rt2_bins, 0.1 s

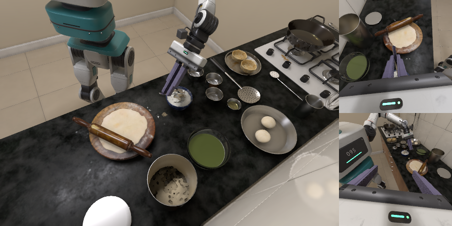R 407 -26 379, -34 77 -54, 93 34 -10, 128. L 375 505 152, 55 -31 -78, -49 -87 0, 10. Camera 808 576 671, -55 -7 -83, -23 97 7

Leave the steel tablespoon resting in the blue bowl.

0 128 128 128 128 128 128 0 129 127 120 135 141 128 254
